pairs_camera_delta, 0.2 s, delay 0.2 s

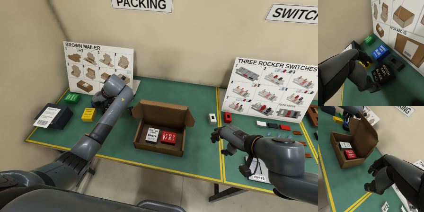R 233 150 558, -5 57 82, -39 -77 51, 33, tips 17 22 124, 26 71 124, 6 71 125, -15 72 121. L -286 0 789, 0 63 78, 98 17 -14, 69, tips 16 -4 124, 27 -89 125, 6 -89 124, -13 -40 66. Base. Head 10 52. Camera 1513, 0 -62 -79

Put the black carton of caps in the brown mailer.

R: position x=+0 y=+0 z=-1 grip=+1 thumb thumb_x=-1 thumb_y=+0 thumb_z=+0 index index_x=+0 index_y=+1 index_z=+1 middle middle_x=+0 middle_y=-1 middle_z=+0 ring ring_x=+0 ring_y=+0 ring_z=+0 | L: position x=+1 y=+22 z=+34 rotation rx=+0.6 ry=+0.3 rz=+0.3 grip=+1 thumb thumb_x=+0 thumb_y=+0 thumb_z=+0 index index_x=+0 index_y=+1 index_z=+0 middle middle_x=+0 middle_y=+0 middle_z=+0 ring ring_x=+0 ring_y=+0 ring_z=+0 | base forward=+0 left=+0 turn_left=+0.0
